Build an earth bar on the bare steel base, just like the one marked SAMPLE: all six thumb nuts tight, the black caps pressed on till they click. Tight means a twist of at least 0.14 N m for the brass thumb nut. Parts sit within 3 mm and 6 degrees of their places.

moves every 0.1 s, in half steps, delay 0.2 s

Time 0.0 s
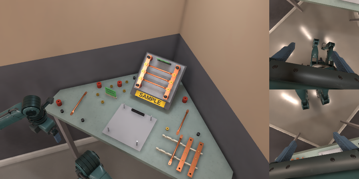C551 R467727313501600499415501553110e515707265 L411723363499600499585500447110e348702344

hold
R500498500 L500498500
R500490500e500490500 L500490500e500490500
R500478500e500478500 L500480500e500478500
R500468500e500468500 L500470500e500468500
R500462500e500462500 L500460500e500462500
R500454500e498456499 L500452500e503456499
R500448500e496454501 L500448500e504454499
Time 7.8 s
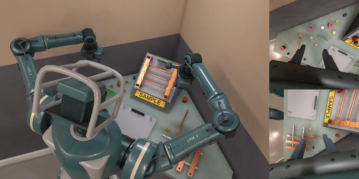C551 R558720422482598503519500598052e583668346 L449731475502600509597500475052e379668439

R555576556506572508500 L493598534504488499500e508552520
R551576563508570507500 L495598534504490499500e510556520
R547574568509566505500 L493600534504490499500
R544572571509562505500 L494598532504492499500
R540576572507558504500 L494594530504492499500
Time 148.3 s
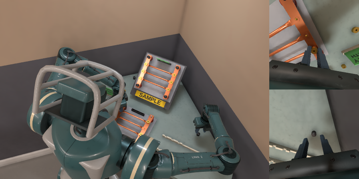C551 R599784400500600500599500514036e591706328 L484782434500600500475500597018e420693452

L500500500500504500500
hold
L500500500500500500515
L500500500500500500510
hold
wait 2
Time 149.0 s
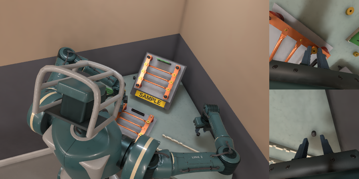C551 R600784400500600500599500514036e591706328 L484782434500600500506500600018e420693452

hold
L500500500500492500500e504494499
L500500500500450500500e500496500
L502500501500406500500
L500500500498384499500e496506501
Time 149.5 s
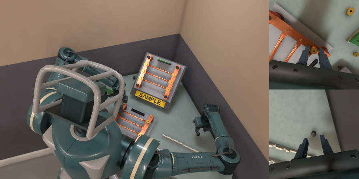C551 R600784400500600500599500514036e591706328 L484782434500600500504500600028e420692452

L500500500498382499500
L500500500500380500500
L500500500500380500500e496508501
L500500500500382500500
L500500500498382499500e496506501
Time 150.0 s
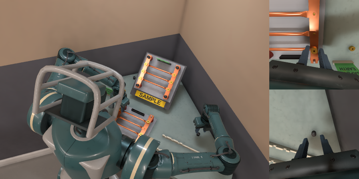C551 R599784400500600500599500514036e591706328 L484782434500600500418500557028e419694452

L500500500499382497500
L500500500500382500500e497504501
L500500500500380500500
L500500500498380499500
L500500500498380499500e496506501
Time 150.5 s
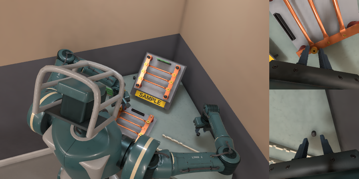C551 R599784400500600500599500514036e591706328 L484782434501600500412500453028e418696452

L500500500498380499500
L500500500500380500500
L500500500500382500500e496506501
L500500500498382499500
L500500500498380499500
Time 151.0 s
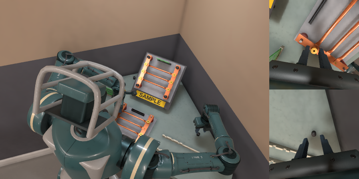C551 R600784400500600500599500514036e591706328 L484782434500600500503500400028e417698452

L500500500498380499500e498508499
L500500500500380500500
L500500500500382500500
L500502500498382499500
L500500500499380497500e492510499
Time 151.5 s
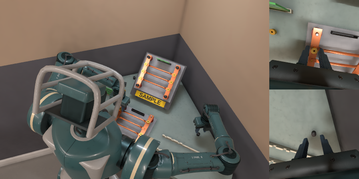C551 R600784400500600500599500514036e591706328 L484782434500600500591500458028e416700452

L500500500501380498500
L500500500500380500500
L500502500498390499472e496512499
L500500500498430499500
L500500500500474500500
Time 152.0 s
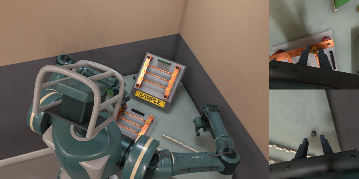C551 R600784400500600500599500514036e591706328 L484782434500600500578500562028e415705452

hold
hold
hold
hold
hold
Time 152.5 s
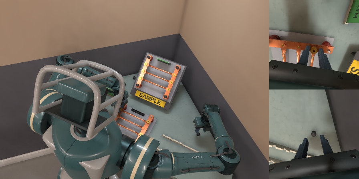C551 R600784400500600500599500514036e591706328 L484782434500600500555500583022e415705452

L500500500500508500500
L500500500500550500500
L500500500500594500500
L500500500500614500500e506482502
L500500500502618501500
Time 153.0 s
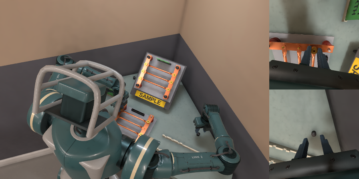C551 R599784400500600500599500514036e591706328 L484782434500600500567500574019e415705452

L500500500502618501500
L500500500502620501500
L500500500502620501500e504486501
L500500500502620501500
L500500500501620503500
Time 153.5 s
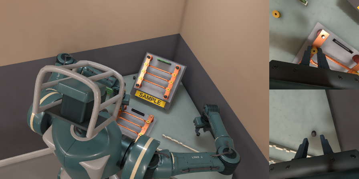C551 R599784400500600500599500514036e591706328 L484782434500600500597500476019e416702452

L500500500501620503500e508484501
L500500500502620501500
L500500500502618501500
L500500500502618501500e506488500
L500500500502620501500
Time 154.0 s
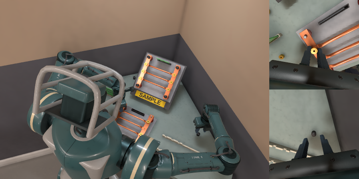C551 R600784400500600500599500514036e591706328 L485782434501600500521500402019e417698452

L500500500502620501500
L500500500502620501500
L500500500502620501500e506490502
L500500500502620501500
L500500500502618501500
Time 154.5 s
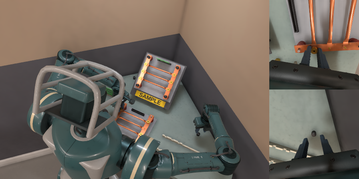C551 R600784400500600500599500514036e591706328 L484782434501600500422500437019e418696452

L500500500502618501500e504490499
L500500500500620500500
L500500500500620500500e504490499
L500500500502618501500
L500500500502618501500
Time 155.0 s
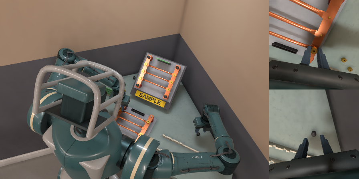C551 R599784400500600500599500514036e591706328 L484782434500600499409501542019e419694452

L500500500502620501500e504490499
L500500500500612500500
L500500500500570500500
L500500500500526500500
hold
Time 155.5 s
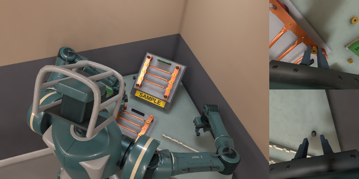C551 R599784400500600500599500514036e591706328 L484782434500600500494500600019e420692452

hold
L500500500500500500515
L500500500500500500509
hold
hold
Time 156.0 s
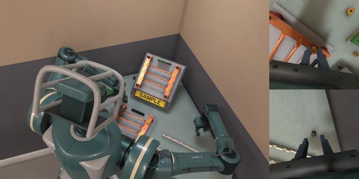C551 R599784400500600500599500514036e591706328 L484782434500600499506501600024e420692452

L500500500500492500500
L500500500500452500500
L500500500500408500500e500502500
L500500500500384500500
L500500500498380499500
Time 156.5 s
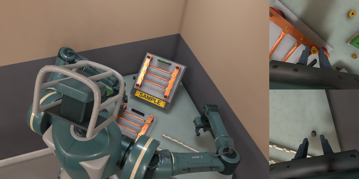C551 R600784400500600500599500514036e591706328 L484782434500600500492500600028e420692452

L500500500498380499500e496506501
L500500500500382500500
L500500500500382500500
L500500500498380499500e498506499
L500500500498380499500
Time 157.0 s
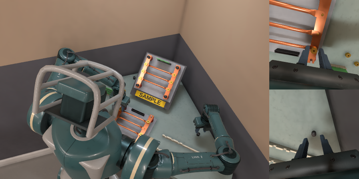C551 R599784400500600500599500514036e591706328 L484782434500600500408500539028e419694452

L501500498500380500500
L500500500500382500500e497506501
L500500500498380499500
L500500500498380499500
L500500500500380500500e496506501
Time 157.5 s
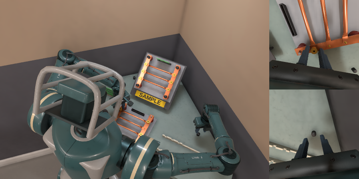C551 R600784400500600500599500514036e591706328 L484782434500600500424500435028e418696452

L500500500500380500500
L500500500498382499500
L500502500498380499500e494512500
L500500500498380499500
L500500500500380500500e498510499
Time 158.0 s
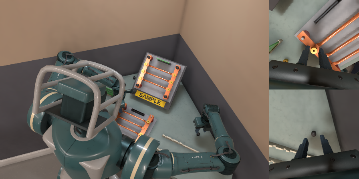C551 R600784400500600500599500514036e591706328 L484782434500600500524500403028e417699452

L500500500500380500500
L500500500501382498500e498508499
L498500499498380499500
L500498500498382499500
L500500500498382499500e496512499
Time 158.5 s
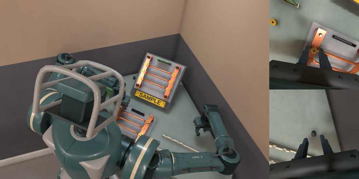C551 R600784400500600500599500514036e591706328 L484782434500600500598500479028e416702452

L500502500500380500500
L500500500500388500472
L500500500500430500500e498506499
L500500500501474498500
hold
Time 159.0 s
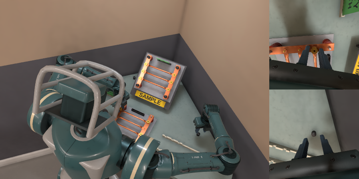C551 R600784400500600500599500514036e591706328 L484782434500600500564500577025e415705452

L500500500500508500500
L500500500500550500500
L500500500500594500500e504488501
L500500500502616501500
L500500500502620501500
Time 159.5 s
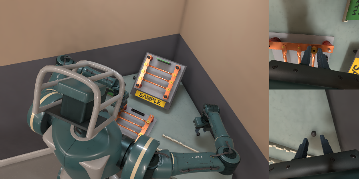C551 R600784400500600500599500514036e591706328 L484782434500600500567500574019e415705452

L500500500502620501500e504486501
L500500500502618501500
L500500500502620501500e508484501
L500500500501620503500
L500500500501620503500
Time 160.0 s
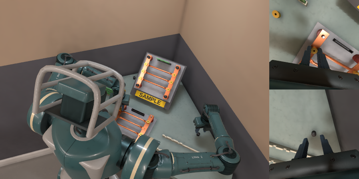C551 R599784400500600500599500514036e591706328 L484782434501600500597499475019e416702452

L500502500502618501500e506490500
L500502500502620501500
L500500500502620501500
L500500500502620501500e506488500
L500500500502620501500
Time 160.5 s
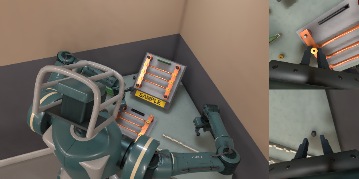C551 R599784400500600500599500514036e591706328 L484782434501600500521500402019e417698452

L500500500502620501500
L500500500502620501500e506492500
L500500500502618501500
L500500500502618501500e509488499
L500500500502620501500
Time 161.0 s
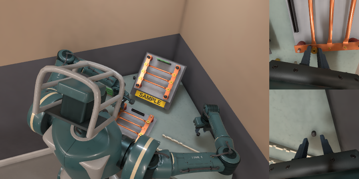C551 R600784400500600500599500514036e591706328 L484782434501600500422500438019e418696452

L500502500502620501500
L500502500502620501500e504494499
L500502500500620500500
L500502500500620500500e504488499
L500502500502618501500
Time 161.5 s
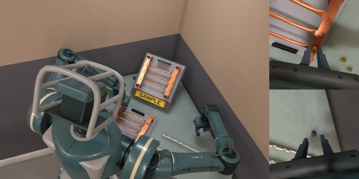C551 R599784400500600500599500514036e591706328 L484782434500600500409500542019e419694452

L500502500502620501500
L500502500502612501500
L500500500500570500500
L500500500500526500500
hold
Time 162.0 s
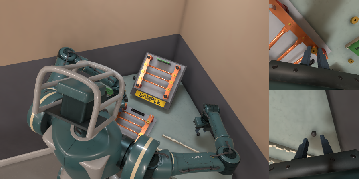C551 R600784400500600500599500514036e591706328 L484782434500600500495500600019e420692452

hold
L500500500500498500514
L500500500500498500509
hold
hold
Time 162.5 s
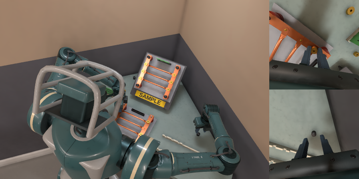C551 R599784400500600500599500514036e591706328 L484782434500600500506500600021e420692452

L500500500500492500500
L500500500500452500500e504494499
L500500500500408500500
L502500501500386500500
L500502500498380499500
